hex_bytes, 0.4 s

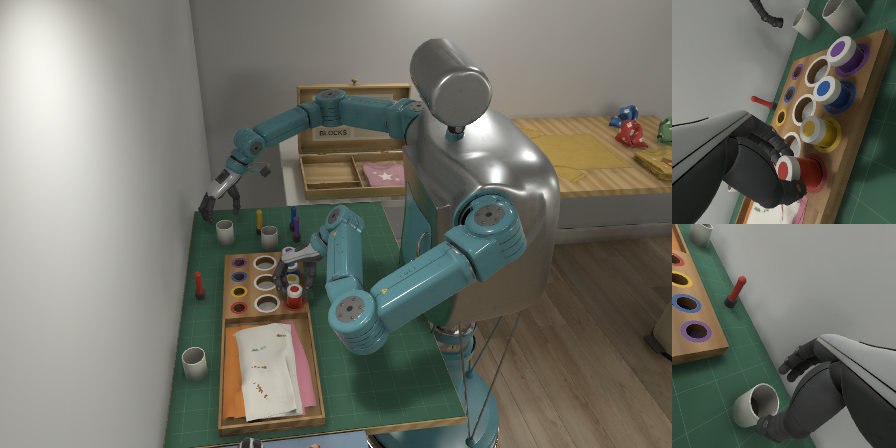R -289 841 1182, 0 100 0, -80 0 -60, 60, tips 15 9 124, 21 85 125, 4 85 125. L -66 859 904, -8 95 -30, 97 0 -23, 30, tips 16 -23 124, 22 -68 125, 4 -69 125. Base. Camera 1696, 2 59 81, 100 -4 0

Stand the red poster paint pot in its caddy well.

8008008008008008005E38008008008008008008008008008207FF86D800800800D6A800800800800800800800800800800800800
